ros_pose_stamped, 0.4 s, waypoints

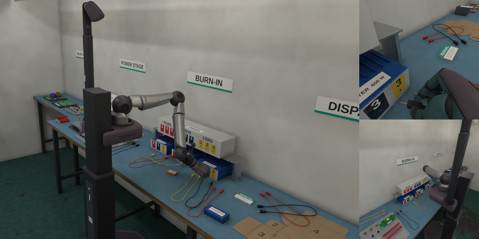R 444 -342 49, 55 18 -82, 30 -95 0, 1, tips 15 35 124, 16 57 126, 6 44 68, -10 40 60, -21 40 55. Base. Camera -786 -1359 887, 66 69 -29, 73 -68 5
pose: {position: {x: 0.4441, y: -0.3420, z: 0.0487}, orientation: {x: -0.942, y: -0.145, z: -0.298, w: 0.048}}
gripper: {position: 0.0006}
thumb: {thumb_x: 0.0151, thumb_y: 0.0351, thumb_z: 0.1237}
index: {index_x: 0.0161, index_y: 0.0574, index_z: 0.1256}
middle: {middle_x: 0.0064, middle_y: 0.0440, middle_z: 0.0679}
ring: {ring_x: -0.0097, ring_y: 0.0399, ring_z: 0.0601}
little: {little_x: -0.0209, little_y: 0.0396, little_z: 0.0545}
base: {forward: 0.0000, left: 0.0000, turn_left: 0.000}

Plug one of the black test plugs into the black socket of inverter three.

pose: {position: {x: 0.4397, y: -0.3379, z: 0.0567}, orientation: {x: -0.945, y: -0.129, z: -0.299, w: 0.043}}
gripper: {position: 0.0000}
thumb: {thumb_x: 0.0169, thumb_y: 0.0510, thumb_z: 0.1178}
index: {index_x: 0.0191, index_y: 0.0397, index_z: 0.1188}
middle: {middle_x: 0.0065, middle_y: 0.0441, middle_z: 0.0637}
ring: {ring_x: -0.0097, ring_y: 0.0409, ring_z: 0.0576}
little: {little_x: -0.0212, little_y: 0.0408, little_z: 0.0516}
